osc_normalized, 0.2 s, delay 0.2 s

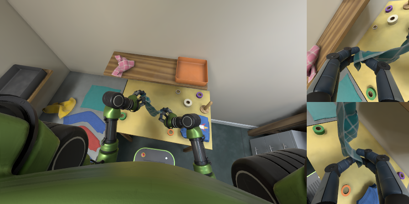R 393 -13 243, 66 44 -61, 73 -57 38, 0, tips 0 -5 142, 12 4 145, -12 5 144. L 450 117 332, 79 -29 -55, -61 -50 -62, 0, tips 0 4 142, 12 -4 145, -12 -6 144. Base. Camera 94 8 957, 45 6 -89, 13 -99 0

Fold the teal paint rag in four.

[-0.006, 0.004, 0.022, -0.144, -0.059, 0.019, 1.00, 0.000, 0.000, 0.000, 0.000, 0.000, 0.000, 0.000, 0.000, 0.000, -0.036, 0.063, -0.034, 0.119, -0.021, -0.015, 0.99, 0.000, 0.000, 0.000, 0.000, 0.000, 0.000, 0.000, 0.000, 0.000, 0.000, 0.000, 0.000]
